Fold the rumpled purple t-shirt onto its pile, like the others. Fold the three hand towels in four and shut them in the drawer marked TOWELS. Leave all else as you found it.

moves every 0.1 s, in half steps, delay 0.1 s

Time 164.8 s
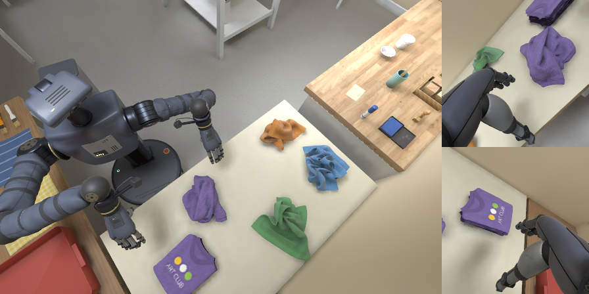C567 R432694258500600500543500410096t515488623i521606624m504606625r487607622l472604602e347666255 L492720339500600500457500590096t515512623i521394624m504394625r487393622l472396602e488728417

hold
E509498
E533494
E566488
E600482
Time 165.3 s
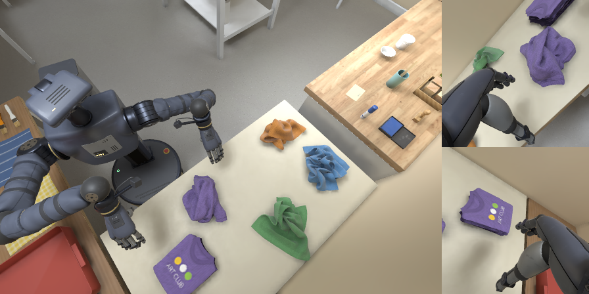C567 R432694258500600500543500410096t515488623i521606624m504606625r487607622l472604602e347666255 L492720339500600500457500590096t515512623i521394624m504394625r487393622l472396602e488728417

E624477
E635475
E630476
E610479
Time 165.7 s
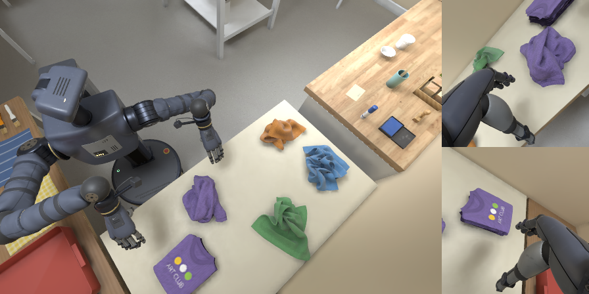C567 R432694258500600500543500410096t515488623i521606624m504606625r487607622l472604602e347666255 L492720339500600500457500590096t515512623i521394624m504394625r487393622l472396602e488728417

E578485
hold
hold
hold
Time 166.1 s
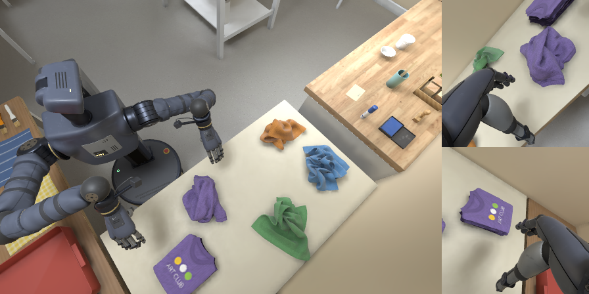C567 R432694258500600500543500410096t515488623i521606624m504606625r487607622l472604602e347666255 L492720339500600500457500590096t515512623i521394624m504394625r487393622l472396602e488728417

hold
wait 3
R500498500 L500498500
R500490500e500490500 L500490500e500490500
R500478500e500478500 L500478500e500478500
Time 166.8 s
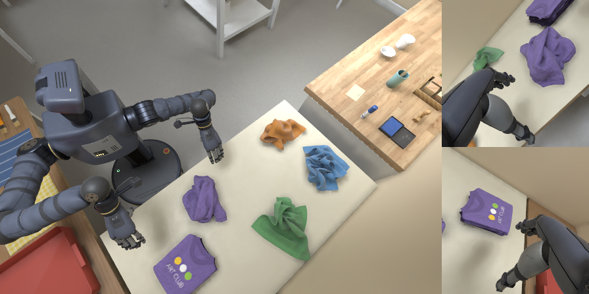C567 R432694258500600500543500410096t515488623i521606624m504606625r487607622l472604602e347666255 L492720339500600500457500590096t515512623i521394624m504394625r487393622l472396602e488728417

R497466501e500466500 L500464500e500466500
R497456501e500458500 L498456499e503456499
R500446500e501452503 L498448499e505450498
R500452500e501454503 L499452502e503454499
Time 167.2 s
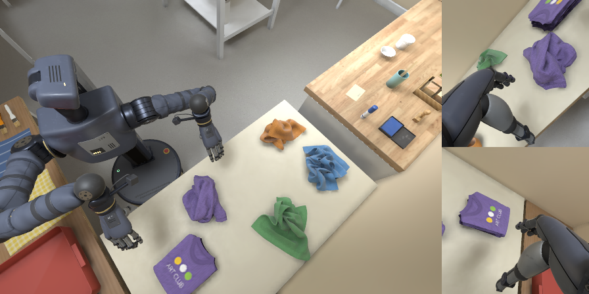C567 R432686258500600500543500410096t515488623i521606624m504606625r487607622l472604602e347659255 L492711339500600500457500590096t515512623i521394624m504394625r487393622l472396602e488721417

R500458500e500458500 L500458500e500460500
R500458500e500458500 L500458500e500458500
R500456500e500458500 L500456500e501456498
R498460499e500460500 L500460500e500460500
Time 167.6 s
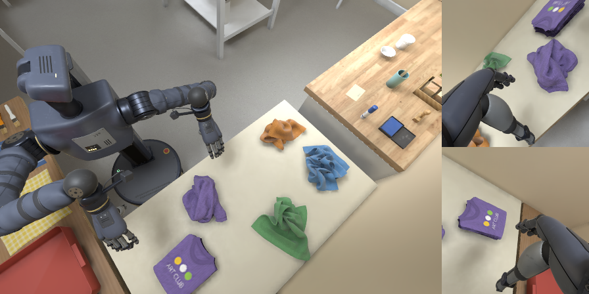C567 R432676258500600500543500410096t515488623i521606624m504606625r487607622l472604602e347649256 L492701339500600500457500590096t515512623i521394624m504394625r487393622l472396602e489711417

R498460499e500460500 L498460499e500460500
R500460500e500460500 L498460499e500460500
R500458500e500460500 L500458500e500460500
R500460500e500460500 L500460500e499460502
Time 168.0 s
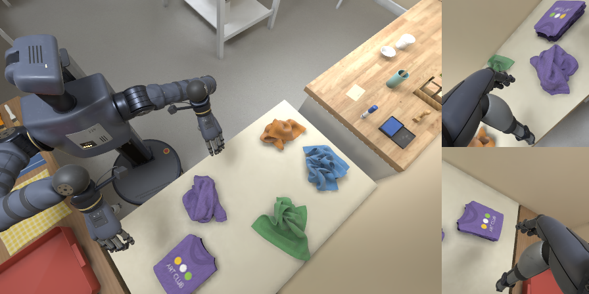C567 R432667258500600500543500410096t515488623i521606624m504606625r487607622l472604602e347641256 L492693339500600500457500590096t515512623i521394624m504394625r487393622l472396602e489702417

R500462500e500460500 L500462500e497462501
R500462500e500460500 L500460500e498460499
R500458500e500458500 L499458502e500458500
R498460499e500460500 L500458500e500460500
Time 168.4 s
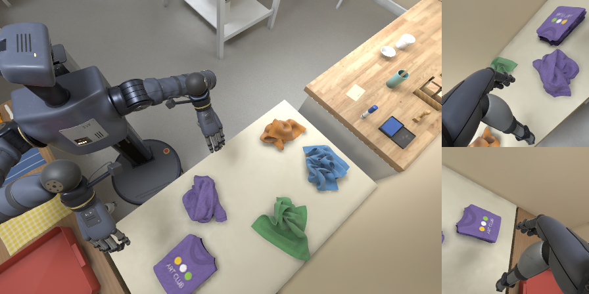C567 R432658258500600500543500410096t515488623i521606624m504606625r487607622l472604602e347632256 L492684339500600500457500590096t515512623i521394624m504394625r487393622l472396602e489694417

R497466501e499462497 L498466499e497466503
R500478500e500470496 L498478499e492474503
R500490500 L500490500
hold
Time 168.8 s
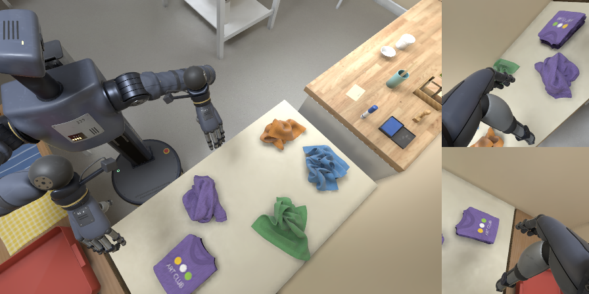C567 R432652258500600500543500410096t515488623i521606624m504606625r487607622l472604602e347624255 L492677339500600500457500590096t515512623i521394624m504394625r487393622l472396602e488686417

L500500500
hold
hold
hold
B500500503
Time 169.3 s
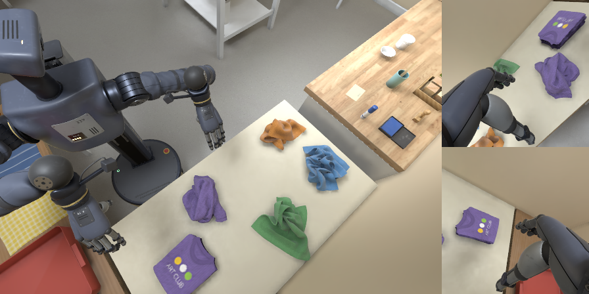C567 R432652258500600500543500410096t515488623i521606624m504606625r487607622l472604602e347624255 L492678339500600500457500590096t515512623i521394624m504394625r487393622l472396602e488686417

B500500508
B500500515
B500500521
L501500503 B500500528
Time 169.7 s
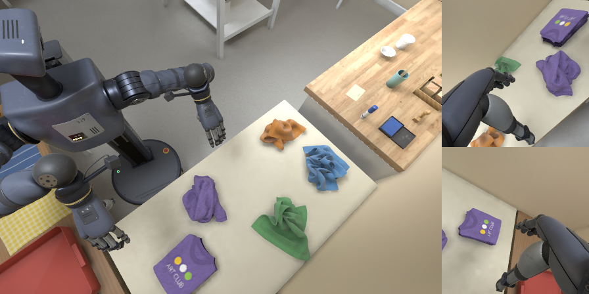C567 R435652260500600500546500411096t515488623i521606624m504606625r487607622l472604602e349623255 L493678343500600500455500589096t515512623i521394624m504394625r487393622l472396602e487686420

R502500501 B500500534
B500500539
B500500544
L499500502 B500500550
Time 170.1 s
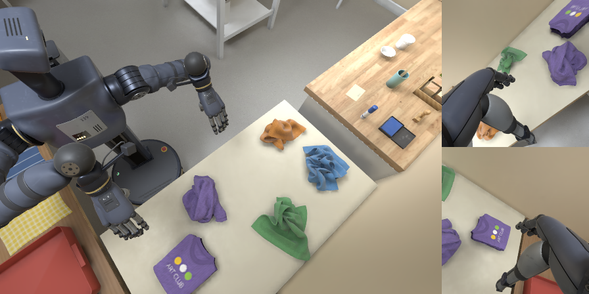C567 R446652268500600500555500416096t515488623i521606624m504606625r487607622l472604602e360624254 L494678357500600500445500584096t515512623i521394624m504394625r487393622l472396602e481686432

R499498502 B500500555
B500500559
R501498503 L499498502 B500500564
B500500568
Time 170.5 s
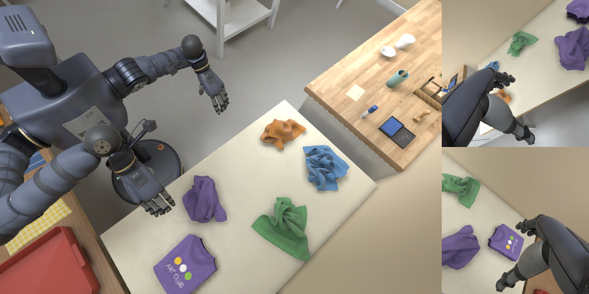C567 R462652284500600500568500427096t515488623i521606624m504606625r487607622l472604602e379623255 L494678379500600500432500573096t515512623i521394624m504394625r487393622l472396602e468686449

B500500572
B500500575
B500500578
B500500580
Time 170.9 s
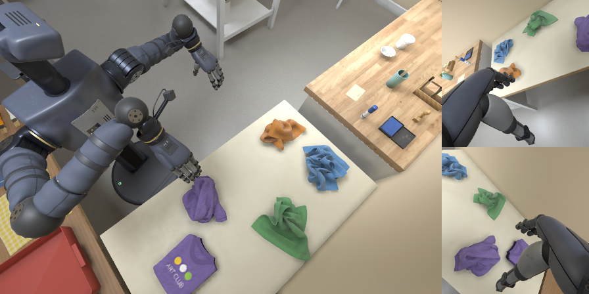C567 R478652307500600500583500444096t515488623i521606624m504606625r487607622l472604602e402623260 L488678407500600500418500557096t515512623i521394624m504394625r487393622l472396602e448686470

L498500501 B500500582
B500500584
B500500585
R498500501 B500500586
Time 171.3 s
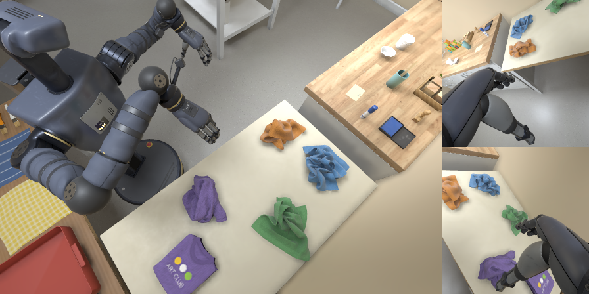C567 R489652337500600500594500466096t515488623i521606624m504606625r487607622l472604602e427623273 L474678437500600500406500534096t515512623i521394624m504394625r487393622l472396602e420686487

B500500586
B500500585
B500500584
B500500583
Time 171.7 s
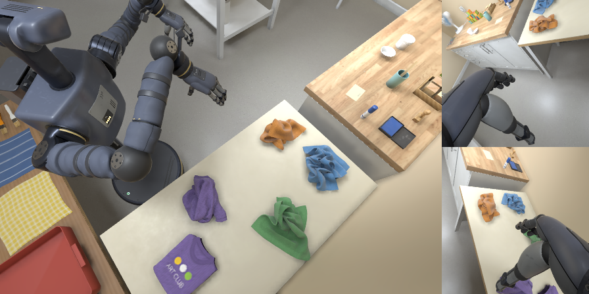C567 R492652370500600500600500491096t515488623i521606624m504606625r487607622l472604602e449623292 L452678462500600500400500509096t515512623i521394624m504394625r487393622l472396602e387687497

B500500582
B500500579
B500500576
B500500573
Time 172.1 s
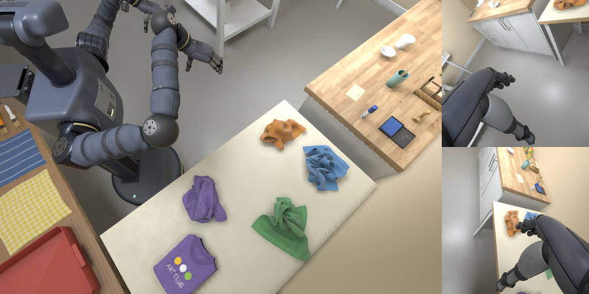C567 R486652404500600500598500518096t515488623i521606624m504606625r487607622l472604602e467623320 L423678482500600500402500482096t515512623i521394624m504394625r487393622l472396602e347687498

B500500570
B500500566
B500500561
B500500557
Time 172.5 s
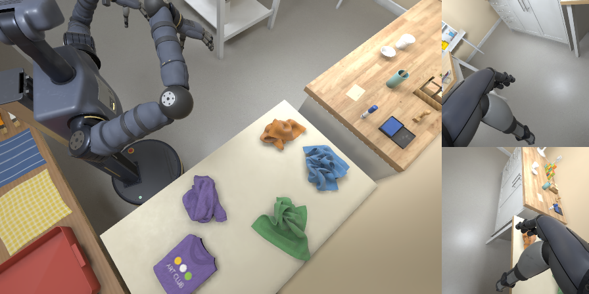C567 R477652425500600500594500535096t515488623i521606624m504606625r487607622l472604602e473623337 L401678491500600500406500465096t515512623i521394624m504394625r487393622l472396602e327687493

L503498499 B500500552
B500500547
R503500497 B500500541
B500500535
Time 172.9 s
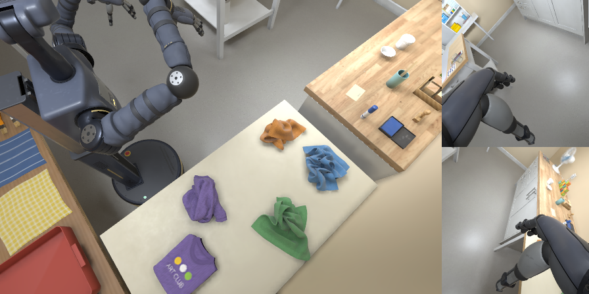C567 R467652441500600500587500549096t515488623i521606624m504606625r487607622l472604602e476623355 L382678495500600500413500451096t515512623i521394624m504394625r487393622l472396602e307686486

B500500529
B500500523
B500500517
R501500498 L503500499 B500500511
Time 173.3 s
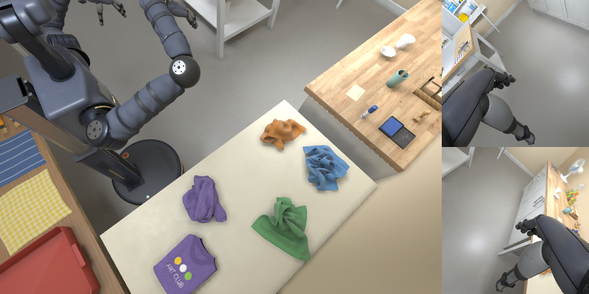C567 R461652449500600500583500556096t515488623i521606624m504606625r487607622l472604602e477623365 L371677496500600500417500444096t515512623i521394624m504394625r487393622l472396602e296686480

hold
B506500501
B516500499
B529500499
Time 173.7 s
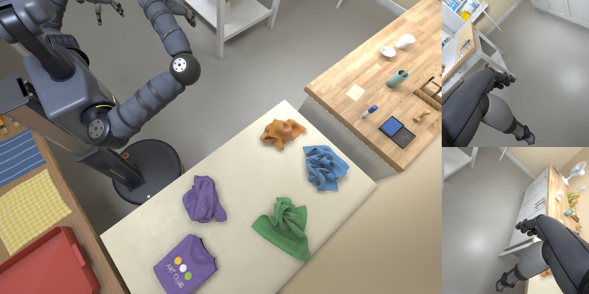C567 R460652451500600500582500557096t515488623i521606624m504606625r487607622l472604602e478624367 L370677496500600500418500443096t515512623i521394624m504394625r487393622l472396602e294686479

B541500499
B550500499
B557500499
B562500500
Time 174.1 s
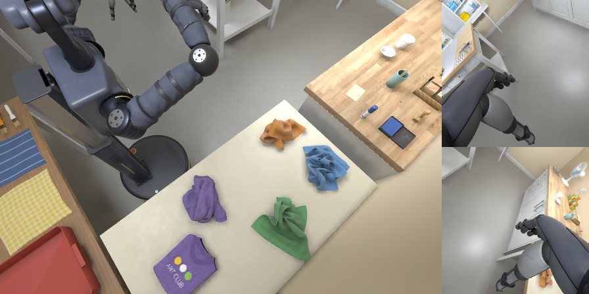C567 R479652464500600500582500557096t515488623i521606624m504606625r487607622l472604602e496624380 L389678509500600500418500443096t515512623i521394624m504394625r487393622l472396602e313686492

B565500500
B564500500
B561500499
B555500499
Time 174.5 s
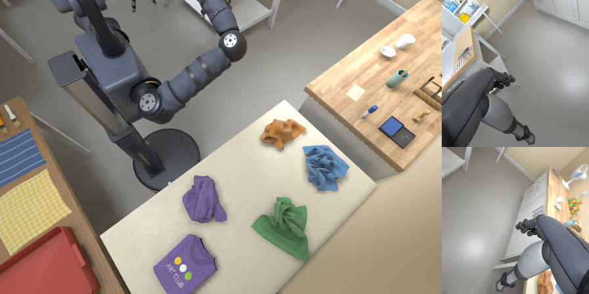C567 R503652480500600500582500557096t515488623i521606624m504606625r487607622l472604602e519624396 L413678525500600500418500443096t515512623i521394624m504394625r487393622l472396602e336686508

B547500500
B537500500
B526500500
B513500500
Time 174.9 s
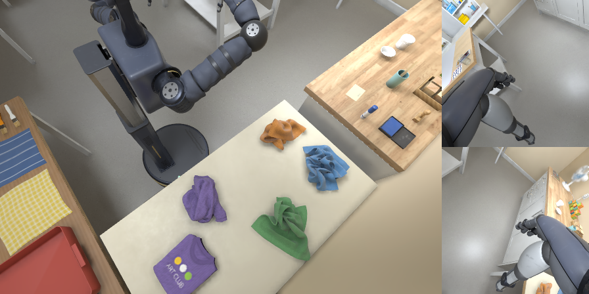C567 R516652489500600500582500557096t515488623i521606624m504606625r487607622l472604602e531624404 L426678534500600500418500443096t515512623i521394624m504394625r487393622l472396602e348686516

R494496494 B504500498
B500500493
B499500486
B499500478
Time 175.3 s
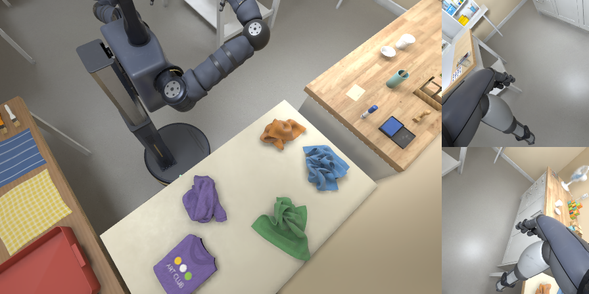C567 R517652488500600500583500556096t515488623i521606624m504606625r487607622l472604602e534623405 L428677535500600500417500444096t515512623i521394624m504394625r487393622l472396602e352686519

L506500501 B500500470
L504500500 B500500464
B500500458
R500498496 B500500452
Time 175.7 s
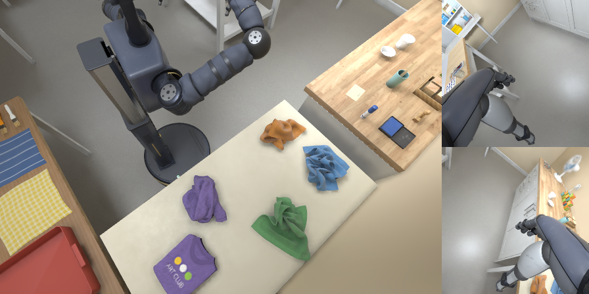C567 R525652479500600500588500548096t515488623i521606624m504606625r487607622l472604602e533623395 L441678534500600500412500452096t515512623i521394624m504394625r487393622l472396602e361686524

B500500446
L503500499 B500500441
B500500436
B500500431
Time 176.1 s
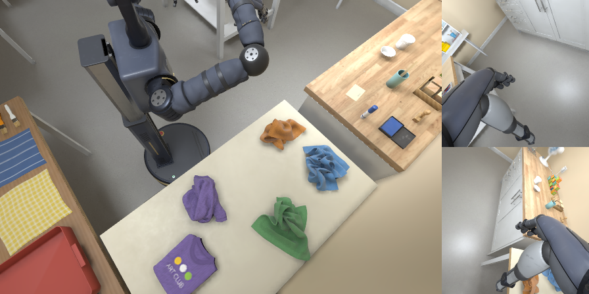C567 R536652460500600500595500533096t515488623i521606624m504606625r487607622l472604602e530623377 L462678529500600500405500467096t515512623i521394624m504394625r487393622l472396602e381686532

R500500498 B500500427
B500500424
B500500421
L500500498 B500500418
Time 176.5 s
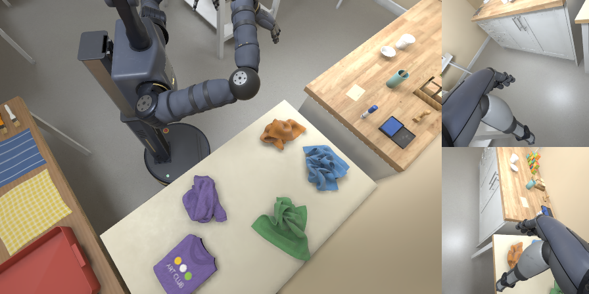C567 R545652433500600500599500511096t515488623i521606624m504606625r487607622l472604602e522624354 L488678517500600500401500489096t515512623i521394624m504394625r487393622l472396602e409686538

B500500417
B500500416
L500498498 B500500415
B500500415
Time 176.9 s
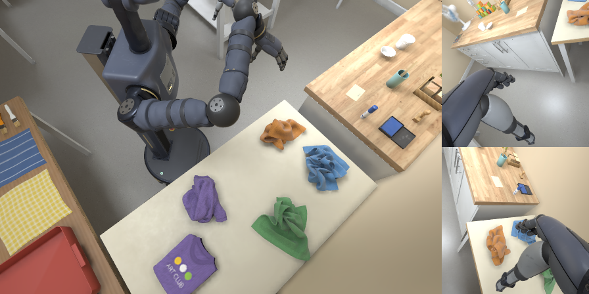C567 R548652401500600500599500486096t515488623i521606624m504606625r487607622l472604602e506624331 L514678496500600500401500514096t515512623i521394624m504394625r487393622l472396602e443686537

B500500416
B500500418
B500500420
B500500422
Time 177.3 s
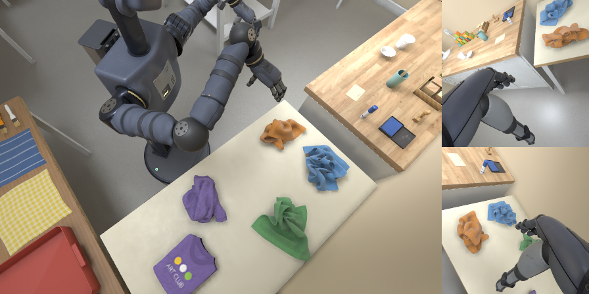C567 R543652369500600500592500461096t515488623i521606624m504606625r487607622l472604602e485624312 L534678470500600500408500539096t515512623i521394624m504394625r487393622l472396602e475685527

L498500501 B500500425
B500500429
B500500434
B500500439
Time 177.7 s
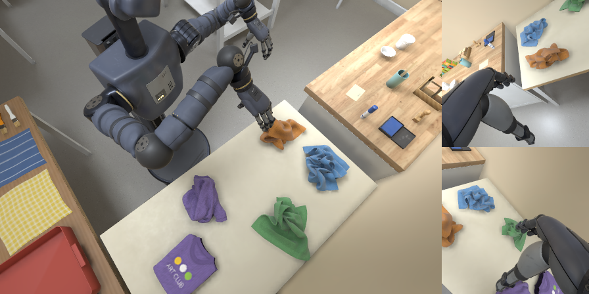C567 R532652343500600500581500442096t515488623i521606624m504606625r487607622l472604602e462624300 L545678443500600500419500558096t515512623i521394624m504394625r487393622l472396602e501686512

B500500444
B500500450
B500500456
R500500503 L500500503 B500500462
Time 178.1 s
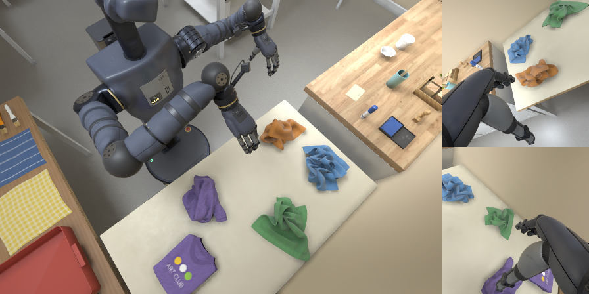C567 R521652326500600500571500429096t515488623i521606624m504606625r487607622l472604602e443624295 L550678423500600500429500571096t515512623i521394624m504394625r487393622l472396602e518686497

B500500468
B500500476
B500500483
R502500501 L499500502 B500500490
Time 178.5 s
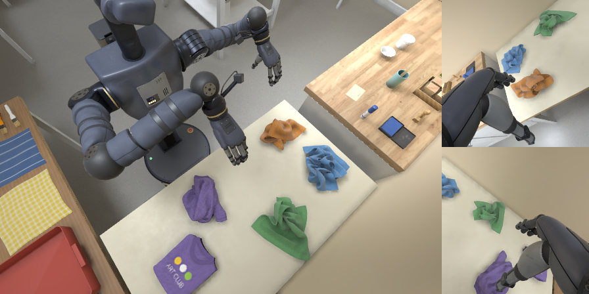C567 R513652318500600500564500423096t515488623i521606624m504606625r487607622l472604602e432624293 L551678411500600500436500577096t515512623i521394624m504394625r487393622l472396602e527686487

hold
hold
B500500500
E491503
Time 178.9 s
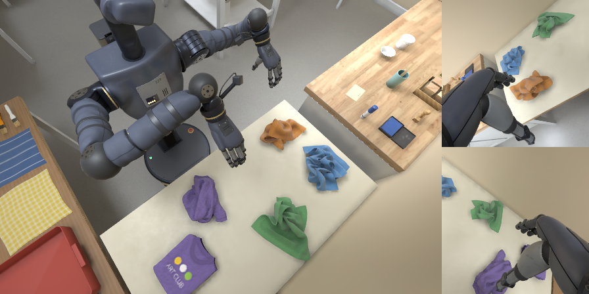C567 R513652317500600500563500423096t515488623i521606624m504606625r487607622l472604602e430624293 L551678410500600500437500577096t515512623i521394624m504394625r487393622l472396602e528686485

E471508
E441516
E410524
E381532
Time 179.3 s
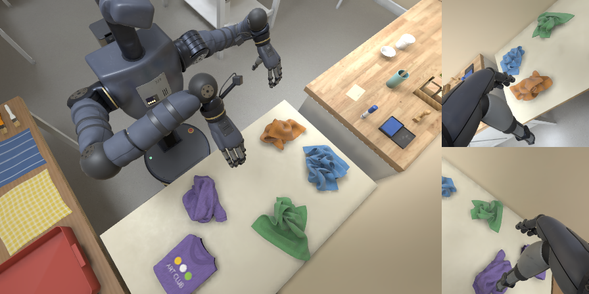C567 R512652317500600500563500423096t515488623i521606624m504606625r487607622l472604602e430624293 L551678410500600500437500577096t515512623i521394624m504394625r487393622l472396602e528686485

E359537
E345541
E341542
E345542
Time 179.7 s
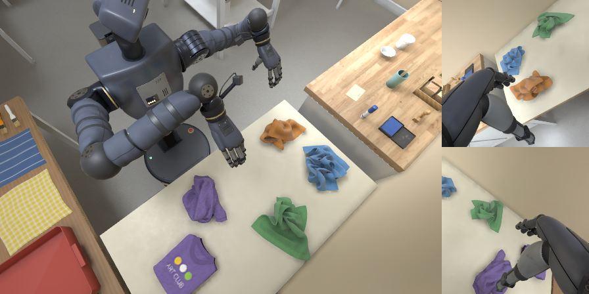C567 R512652317500600500563500423096t515488623i521606624m504606625r487607622l472604602e430624293 L551678410500600500437500577096t515512623i521394624m504394625r487393622l472396602e528686485

E358538
E380532
E408524
E442516
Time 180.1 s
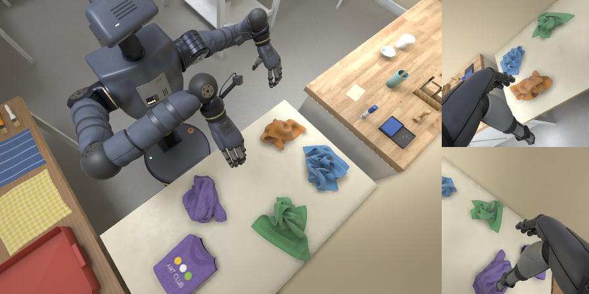C567 R512652317500600500563500423096t515488623i521606624m504606625r487607622l472604602e430624293 L551678410500600500437500577096t515512623i521394624m504394625r487393622l472396602e528686485

hold
hold
hold
hold
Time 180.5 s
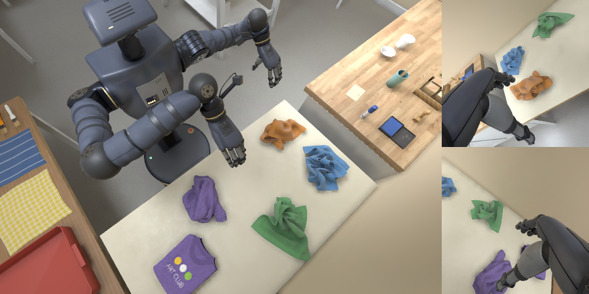C567 R512652317500600500563500423096t515488623i521606624m504606625r487607622l472604602e430624293 L551678410500600500437500577096t515512623i521394624m504394625r487393622l472396602e528686485

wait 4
R500502503503500500500
R499508507508498499500
R498512512514496501500
R497516513520496501500e492508491
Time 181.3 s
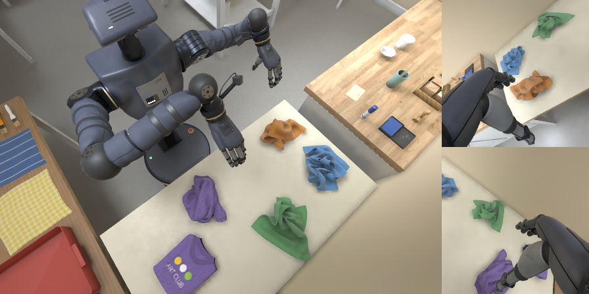C567 R513653318500600503564502423096t515488623i521606624m504606625r487607622l472604602e430624293 L551678410500600500437500577096t515512623i521394624m504394625r487393622l472396602e528686485

R496518517526496500500e489510488
R495518525531496500500e491520485
R494520529536496501500e493526484
R493518533540496499500e487526481
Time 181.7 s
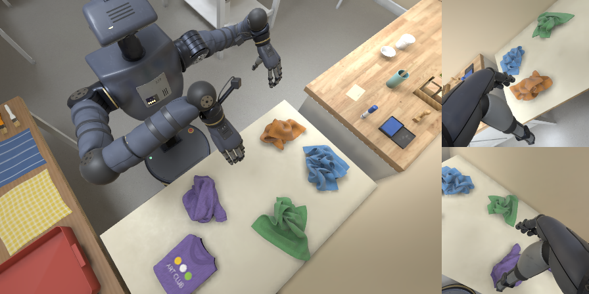C567 R512656322499598521566516427096t515488623i521606624m504606625r487607622l472604602e429628290 L551678410500600500437500577096t515512623i521394624m504394625r487393622l472396602e528686485

R491514536547498500500e484530479
R490508541552498499500e482534478
R489502542558498498500e478538477
R487492544562500499500e475540477
